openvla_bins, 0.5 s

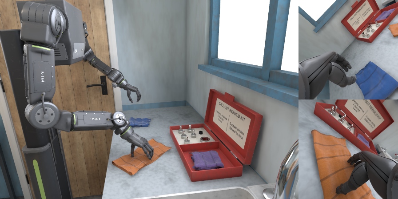R -35 255 909, 7 96 28, 99 -3 -14, 72, tips 12 -3 104, 18 81 105, 4 81 105, -11 82 102, -23 81 89. L -92 8 1264, 19 95 27, -98 16 13, 23, tips 13 -22 104, 17 -57 105, 3 -57 105, -11 -57 102, -23 -58 92. Base. Camera 514, -5 -96 -28

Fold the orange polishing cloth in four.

131 134 108 128 158 136 221 129 129 128 128 128 128 127 128 128 128 128 128 128 128 128 128 128 128 128 128 128 71 128 128 128 128 128 128 128 128 128 128 128 128 128 128 128 128 128 128
